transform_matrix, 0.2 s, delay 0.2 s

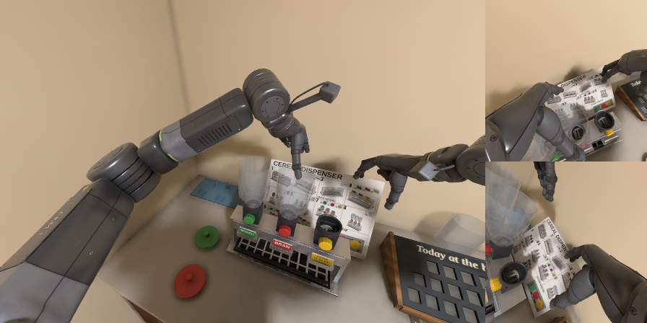R 492 -287 358, 17 5 -98, 92 36 17, 89, tips 15 -6 125, 24 98 126, 6 99 126, -10 40 66, -22 39 59. L 497 -93 424, -11 -33 -94, -97 26 2, 96, tips 15 22 117, 21 -115 120, 4 -116 119, -13 -117 115, -28 -113 95. Base. Head 8 32. Camera 87 9 676, 84 11 -54, 13 -99 0
right matrix: -0.363 0.917 0.166 0.492 0.932 0.360 0.048 -0.287 -0.015 0.172 -0.985 0.358; gripper: 0.089; thumb: 0.015 -0.006 0.125; index: 0.024 0.098 0.126; middle: 0.006 0.099 0.126; ring: -0.010 0.040 0.066; little: -0.022 0.039 0.059
left matrix: -0.238 -0.965 -0.111 0.497 -0.905 0.261 -0.335 -0.093 0.352 0.021 -0.936 0.424; gripper: 0.096; thumb: 0.015 0.022 0.117; index: 0.021 -0.115 0.120; middle: 0.004 -0.116 0.119; ring: -0.013 -0.117 0.115; little: -0.028 -0.113 0.095
base: 0.000 0.000 0.000
head: 0.132 0.555

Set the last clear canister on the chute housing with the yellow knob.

right matrix: -0.363 0.917 0.166 0.491 0.932 0.360 0.048 -0.285 -0.016 0.173 -0.985 0.359; index: 0.024 0.099 0.126; middle: 0.006 0.100 0.126; ring: -0.010 0.041 0.066; little: -0.021 0.039 0.059
left matrix: -0.237 -0.965 -0.111 0.497 -0.905 0.261 -0.335 -0.092 0.353 0.021 -0.936 0.426; thumb: 0.015 0.023 0.117; index: 0.021 -0.119 0.117; ring: -0.013 -0.116 0.116
